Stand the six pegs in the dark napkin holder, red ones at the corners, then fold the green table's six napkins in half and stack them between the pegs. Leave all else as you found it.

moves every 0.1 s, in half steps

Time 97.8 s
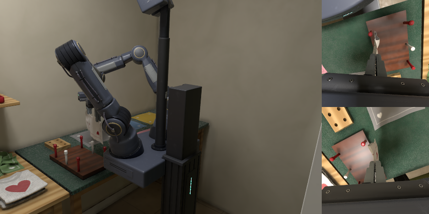C517 R397616585500600500584500554002e469530600 L419616553500600500416500446002e416523482

R453500455500480500500 L480500464500478500500
R471502468499488502500 L487500475
L496500491499496502500
hold
R503498502500500500500
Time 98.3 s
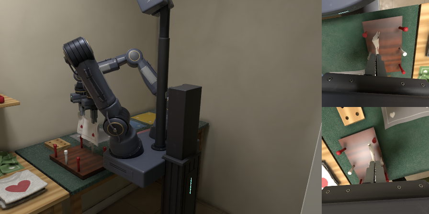C517 R391616579500600500578500562002e463533597 L416616548499600500422499438002e424521479

L503498499
hold
hold
hold
R503498502
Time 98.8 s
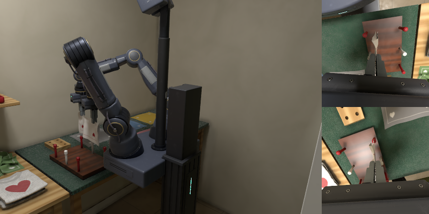C517 R391616579500600500578500562002e463534597 L416616548499600500422499438002e424521479

L504498500
R503498502
hold
hold
R502498501
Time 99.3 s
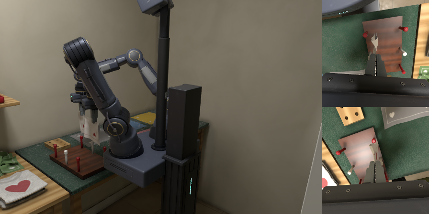C517 R391616579500600500578500562002e463533597 L416616548499600500422499438002e424521479

hold
hold
hold
hold
hold
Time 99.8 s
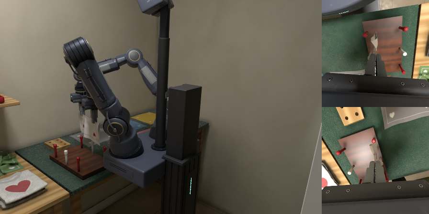C517 R391616579500600500578500562002e463533597 L416616548499600500422499438002e424521479

hold
hold
hold
hold
hold
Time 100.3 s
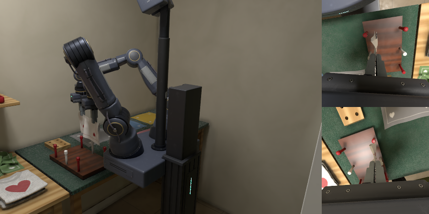C517 R391616579500600500578500562002e463533597 L416616548499600500422499438002e424521479

hold
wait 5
R497498493500498500500 L500500496500498500500
R491498488500494500500 L495500490500494500500
R483500478500492500500 L489500484500492500500
R478500470500490500500 L488500478500490500500
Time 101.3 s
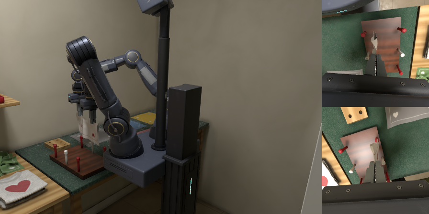C517 R388616576501600500576500565002e461535596 L414616546499600500424500435002e426520479

R473500464502488501500 L485500474500488500500
R470502461501486503500 L482500472500486500500
R469502460499486502500 L480502471500486500500
R469502460500486500500 L480502471500486500500
R469502460500486500500 L482502472500488500500
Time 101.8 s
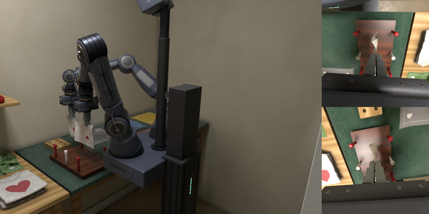C517 R379617566500600500567499574002e454541589 L409617539500600500433500426002e437517479

R470504461499488502500 L482504472500488500500
R473512467499490502500 L484512476500490500500
R478522470500492500500 L488522478500492500500
R485534479 L490534482
R489542484 L492544486
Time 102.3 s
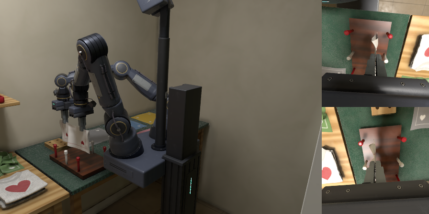C517 R373623558501600500562499578002e447550583 L404623533500600500437501422002e437517479

R491546488 L493546489499498502500
R491548488 L492546486e436526482
R491548485 L492548483500500500500e438528483
R487546483 L490546482
R487540483 L489540484
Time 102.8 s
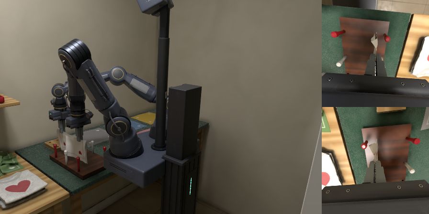C517 R370634554501600500562500578002e442557580 L402634530501600500438501422002e422523475

R490530487 L491530485
R495520490 L496522488
R497514493 L498514492
R499506497 L500506496
hold
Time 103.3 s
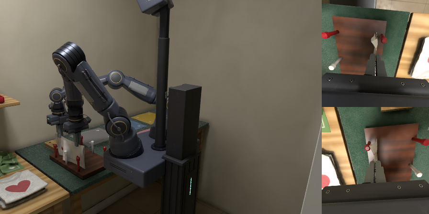C517 R368640552500600500562500578002e440562577 L399640527500600500437500422002e417526474

hold
hold
hold
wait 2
R503506502 L502506501
R503514502501500503500 L503512502
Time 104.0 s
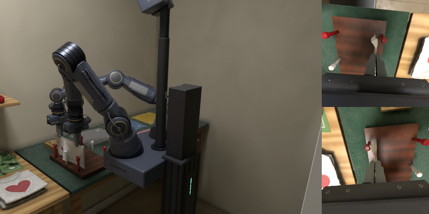C517 R368640552500600500562500578002e440562577 L400640527500600500438500422002e416526474

R505520503498500503500 L505518503496498502500
R509520505495498504500 L509520505495498504500
R511520509491498506500 L513520510491500506500
R513520513489500510500 L513518513490500508500
R514518516488500512500 L514518516488500509500
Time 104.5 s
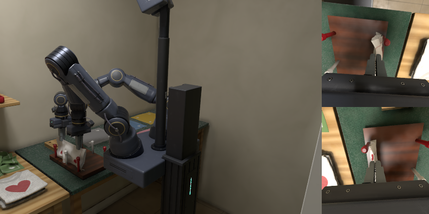C517 R370646554496600495562506578002e441560583 L401645529497600495438494422002e407530478

R516516517488500512500 L514518516487500510500
R514516516488500509500 L516518517488500512500
R516516517488500509500 L516516517488500512500
R517518515488500509500 L516516517489500510500
R516516517488500512500 L514516516488500509500
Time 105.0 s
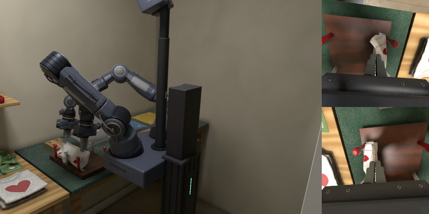C517 R373650558487598485561520577002e444555593 L404650533488598484439480423002e396536490

R516516517488500512500 L516518517488500509500e462534559
R516516517488500512500 L517518515488500512500e466536563
R516518517488500509500 L517518515488500512500e470534568
R514516516488500509500 L516516517489500510500
R514516516488500509500 L516516517488500509500
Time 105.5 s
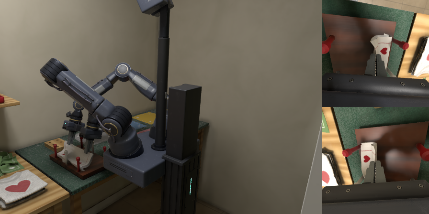C517 R376655562479594474559533574002e447555604 L407655537479594474442467426002e388544507

R514516516488500512500 L517516515488500509500
R516516517488500512500 L515516514487500510500
R516514517487500510500 L514514516488500509500
R514514516488500509500 L514514516488500509500
R514514516488500509500 L514514516489500510500
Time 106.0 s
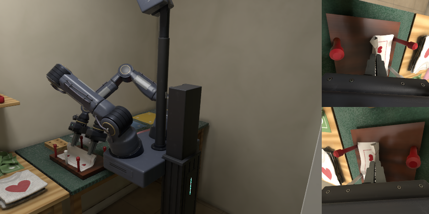C517 R379659566471589464555546570002e450558615 L410659541472589464445455430002e387552524

R515516514489500510500 L515516514488500512500
R514514516488500512500 L515514514487500510500
R512514515487500510500 L515514514488500509500
R512512515488500509500 L513512513489502510500
R512512512488500509500 L513510510489502510500
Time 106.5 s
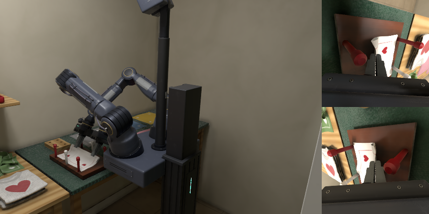C517 R382663569465583456551557565002e455565627 L413663544465583456449444435002e389559540

R511508509488500512500 L513508510487500510500e513534548
R510508511488500512500 L511508509487498510500e513532543
R508506510489500510500 L511508509489500510500
R509506508490500508500 L509506508490500508500
R509504505491500506500 L509504505491500506500
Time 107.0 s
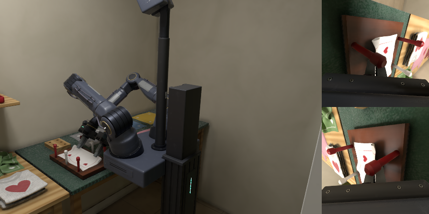C517 R385666572458574447546568558002e460574638 L416665547458574447454432442002e394566552

R504502505492500505500 L505504503492500505500
R502500504495500504500 L503504502
R502500501498500503500 L502500501499500502500
hold
hold
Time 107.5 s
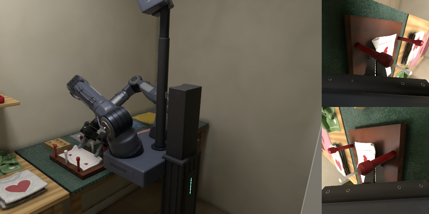C517 R385666573456570444543571555002e463579642 L416666548456571445456429445002e396568555

hold
hold
hold
R499500497 L501500498
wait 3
R503498499500500500514 L501500498500500500514
hold
hold
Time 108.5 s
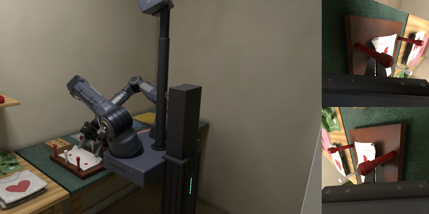C517 R385666573456570444543571555005e463579642 L416666548456571445456429445002e395568555

hold
hold
hold
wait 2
R505494503 L505492503
R509486508 L509486508
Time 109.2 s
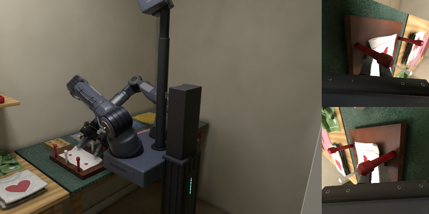C517 R385666573456570444543571555016e463579642 L416666548456571445456429445016e396568555

R512478515 L515480514
R516476517 L516476517
R517476518 L516474519
R517476518 L516474519
R513478513 L513480513
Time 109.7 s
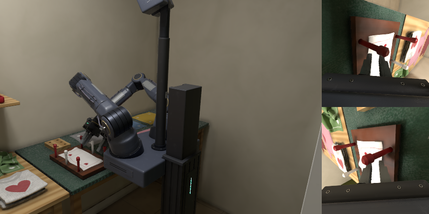C517 R388661577456570445543571555016e468574646 L420661552456571445456429445016e399564556

R510484511e513488506 L511484509
hold
R503496502
hold
R501498498
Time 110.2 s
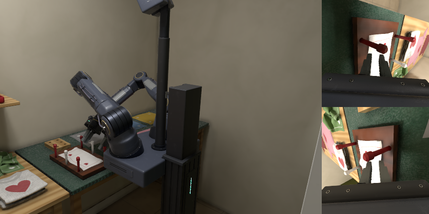C517 R390658579456570444543571555016e470572646 L421658554456571445456429445016e400563556

R503498499 L502496501
R510486506 L509486508
R517472518 L516472519e508492502
R527458533501502498500 L525460532501502498500e512484503
R529452544505506496500 L526454537502506497500e516478501
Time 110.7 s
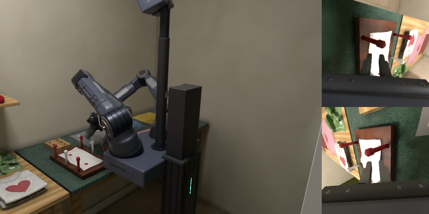C517 R393654583456571445544571555016e475569648 L424654558456571445455430445016e401561557

R526456553509516494500 L514458539509514494500e511472490
R520468559512524488529 L499468537511522490529
R513478562514528485500 L485478536514528485500
R512482564516530482500 L479484534515532483500
R513484562514532481500 L476486535515532483500
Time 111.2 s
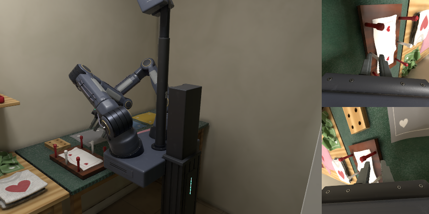C517 R398646600454582464564558550031e482550642 L423646569454581464436442450019e401554551

R512484561513532482500 L476486535513532482500
R513484562512532481500 L477484537513532480500e468490450
R513482562513532480500 L474484538513532480500e467494447
R514484561511532479500 L472484542513532480500e469498448
R515486556510532480500 L472488542510532480500
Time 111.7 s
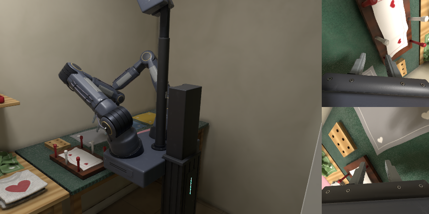C517 R401642616462591484585541534045e483537630 L416642579462591485415459466045e393551538

R513494555507534481500 L469494542507532481500
R511500558506536483500 L466502545504536482500
R509510557503536483500 L459510548504536486500
R506516555502536485500 L455516547503536488500e471534482
R504518554502536485500 L453518549501538487500e471542487
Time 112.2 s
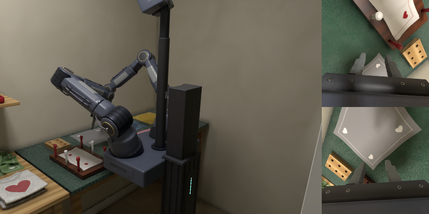C517 R403644631473596498596527506045e479535624 L405644591474596497404473493045e387555531

R504518551501536487500 L452516551501538487500e474542493
R505516550500536488500 L455516554501538487500e478542501
R506516548498536487500 L455516554500536488500e481544507
R506516548498538487500 L454518556498536487500
R504518547498538487500 L454518559498538487500
